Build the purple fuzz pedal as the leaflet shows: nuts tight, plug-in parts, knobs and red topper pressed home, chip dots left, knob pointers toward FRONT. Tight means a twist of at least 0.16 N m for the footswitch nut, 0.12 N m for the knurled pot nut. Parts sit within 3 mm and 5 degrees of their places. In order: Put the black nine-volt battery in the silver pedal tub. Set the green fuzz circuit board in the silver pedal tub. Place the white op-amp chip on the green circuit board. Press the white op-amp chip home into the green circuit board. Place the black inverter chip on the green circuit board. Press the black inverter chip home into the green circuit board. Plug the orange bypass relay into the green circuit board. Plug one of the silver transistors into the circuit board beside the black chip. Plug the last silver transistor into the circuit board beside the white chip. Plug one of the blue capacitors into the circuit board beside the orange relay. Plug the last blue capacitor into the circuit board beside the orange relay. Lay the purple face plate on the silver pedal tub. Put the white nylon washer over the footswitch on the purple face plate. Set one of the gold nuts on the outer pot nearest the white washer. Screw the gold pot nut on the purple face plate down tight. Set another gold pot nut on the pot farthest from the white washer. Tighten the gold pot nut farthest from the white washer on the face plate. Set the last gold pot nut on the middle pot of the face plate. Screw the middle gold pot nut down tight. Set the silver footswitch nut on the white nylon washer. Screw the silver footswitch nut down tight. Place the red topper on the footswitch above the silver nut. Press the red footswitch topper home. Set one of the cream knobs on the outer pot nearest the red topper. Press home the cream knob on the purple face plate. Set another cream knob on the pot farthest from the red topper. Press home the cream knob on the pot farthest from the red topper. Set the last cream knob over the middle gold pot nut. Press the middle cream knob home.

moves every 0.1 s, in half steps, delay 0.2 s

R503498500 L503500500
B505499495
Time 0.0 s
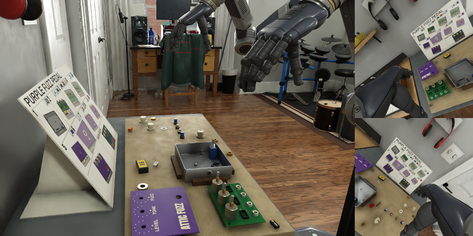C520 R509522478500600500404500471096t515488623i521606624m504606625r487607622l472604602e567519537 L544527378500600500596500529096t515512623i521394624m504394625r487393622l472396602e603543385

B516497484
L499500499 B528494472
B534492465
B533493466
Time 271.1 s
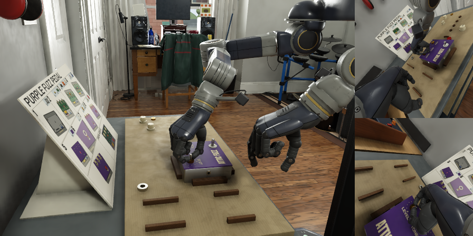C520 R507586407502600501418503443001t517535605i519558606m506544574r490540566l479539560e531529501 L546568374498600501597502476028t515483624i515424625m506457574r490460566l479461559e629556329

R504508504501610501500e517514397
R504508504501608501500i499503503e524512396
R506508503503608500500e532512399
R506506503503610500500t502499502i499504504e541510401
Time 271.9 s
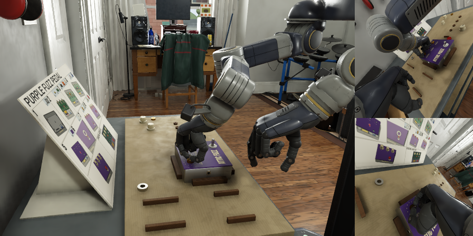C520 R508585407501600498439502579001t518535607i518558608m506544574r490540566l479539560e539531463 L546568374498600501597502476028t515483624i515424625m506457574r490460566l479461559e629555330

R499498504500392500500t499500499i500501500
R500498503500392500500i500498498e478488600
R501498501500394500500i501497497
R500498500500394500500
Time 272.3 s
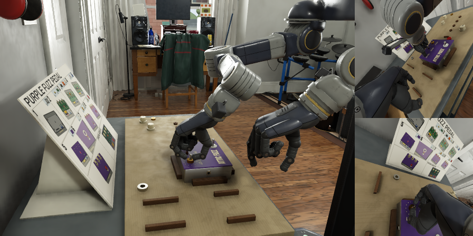C520 R508585407503600500403503523004t518534607i517562611m506544574r490540566l479539560e533532480 L546568374498600501597502475028t515483624i515424625m506457574r490460566l479461559e629555330

R500498500500396500500e500496583
R499498501499404499500
R499496501499412499500
R499498499497418500500e504502527
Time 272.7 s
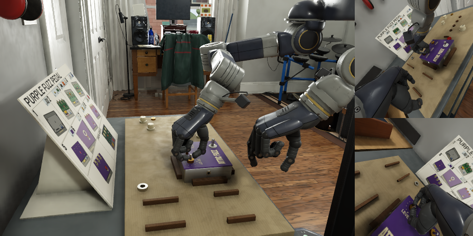C520 R508585407502600503416503446002t518534607i518559608m506544574r490540566l479539560e531530500 L546568374498600501597502476028t515483624i515424625m506457574r490460566l479461559e629555330

R499502499497422500500
R500504500500428500500
R501502501500456500500
R501500501499484501500
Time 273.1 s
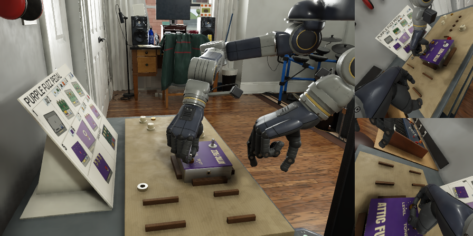C520 R507585407501600503464503407002t518534607i518559608m506544574r490540566l479539560e532531506 L546568374498600501597502476028t515483624i515424625m506457574r490460566l479461559e629555330

hold
R503498503500500500500
hold
R501500501500506500500
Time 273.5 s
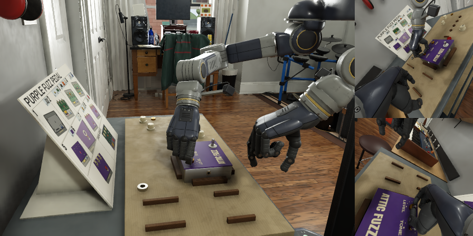C520 R507585407500600503484503401002t518534607i519559607m506544574r490540566l479539560e532533506 L546568374498600501597502476028t515483624i515424625m506457574r490460566l479461559e629555330

R501504501500532500500
R501508504500560500500e500496506
R501510504500576500500
R501510504501580501500i499501502
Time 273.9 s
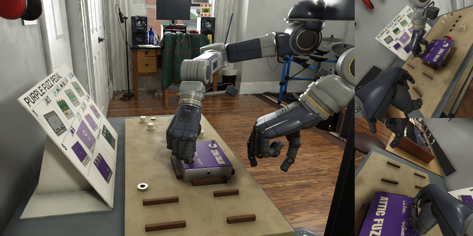C520 R507586407501600503468503405002t517535606i519558607m506544574r490540566l479539560e532532506 L546568374498600501597502476028t515483624i515424625m506457574r490460566l479461559e629555330

R501510504501582501500
R501510504501590499500i499502502e496506448
R503510506501602499500i499503503e498506426
R503510506501608501500e504510410
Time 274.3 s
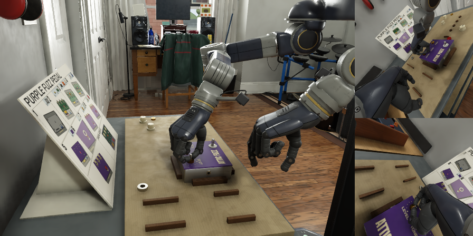C520 R507586407502600501420502441001t517535605i519558606m506544574r490540566l479539560e532532503 L546568374498600501597502476028t515483624i515424625m506457574r490460566l479461559e629555330

R504508504501608501500t502500502e511512400
R504508504503608500500i499504504e520514397
R504510504501610499500e527510396
R504508504500610500500t502499502e532504399
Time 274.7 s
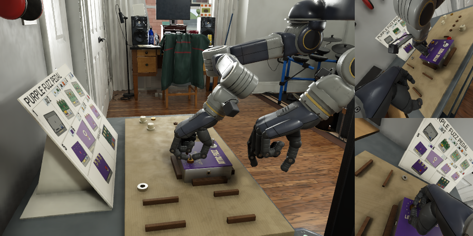C520 R508586407502600499401502516000t517535606i519558607m506544574r490540566l479539560e533533485 L546568374498600501597502476028t515483624i515424625m506457574r490460566l479461559e629555330

R504506501503608500500e541498399
R503500503503552500500i498505504
R501494504501466499500
R500494506500410497500t500498501
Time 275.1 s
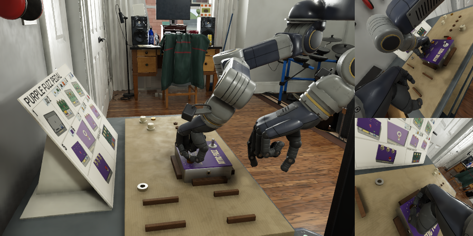C520 R508585407501600498440502580000t518536607i518558608m506544574r490540566l479539560e539533463 L546568374498600501597502476028t515483624i515424625m506457574r490460566l479461559e629555330

R501496507500394500500t499500499i499502501e466496597
R501498504500392500500i501498498
R501500501501392499500i501497497
R500498500499394499500
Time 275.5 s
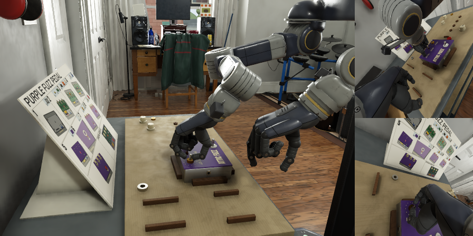C520 R508585408502600500404502527004t518534607i517562611m506544574r490540566l479539560e534533476 L546568374498600501597502475028t515483624i515424625m506457574r490460566l479461559e629555330

R500498500499394499500
R500498500499396499500e502498579
R500500500499400499500e498470561
R500500500499406499500e494446542
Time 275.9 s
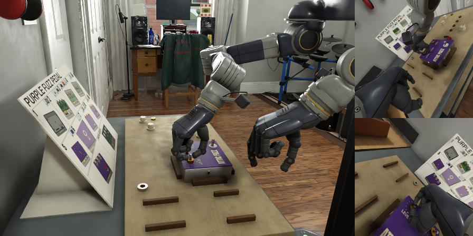C520 R508585407502600503414503449002t518535607i518560608m506544574r490540566l479539560e532534497 L546568374498600501597502476028t515483624i515424625m506457574r490460566l479461559e629556330

R497500500497418500500e494454520
R497500500497426500500
R499502501
R499506501500516500500e497482497
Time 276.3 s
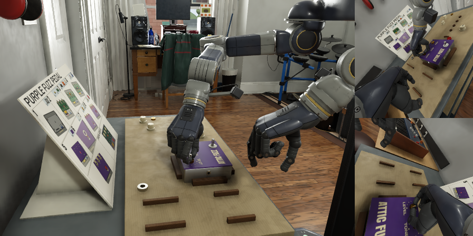C520 R508585407500600503465503406002t518535607i518560608m506544574r490540566l479539560e531525506 L546568374498600501597502476028t515483624i515424625m506457574r490460566l479461559e629556330

R501510504500556500500
R501512504500570500500e495466486
R501510504501574499500
R501510504501578501500
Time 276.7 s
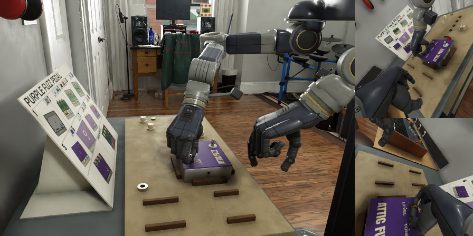C520 R507586407501600502451502413001t517535606i519559607m506544574r490540566l479539560e531523506 L546568374498600501597502476028t515483624i515424625m506457574r490460566l479461559e629556330

R501510504501586501500
R503510506500598500500t501499501i499501502e499510425
R503508506500608500500i499501503e504510407
R503508506501610501500e510512398
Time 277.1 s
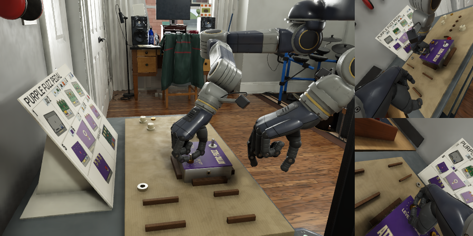C520 R508586407503600501410503456001t517535605i519559606m506544574r490540566l479539560e530520498 L546568374498600501597502476028t515483624i515424625m506457574r490460566l479461559e629556330

R504508504501610501500t501499502e518520396
R504508504503610500500i499502504e528526397
R506506503503610500500i499503504e535520401
R506506503501608501500t502499502
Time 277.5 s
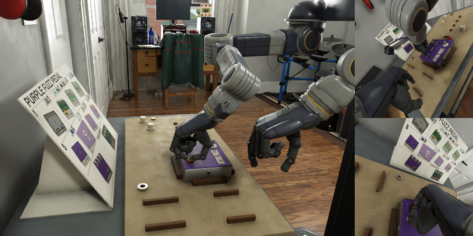C520 R508586407502600499407503536001t517535606i519557607m506544574r490540566l479539560e532522479 L546568374498600501597502476028t515483624i515424625m506457574r490460566l479461559e629556329

R506500503501552501500i499504503
R503494503500466500500i499505503
R501494504500412500500e468480573
R500496506500394500500t500500499i499503502
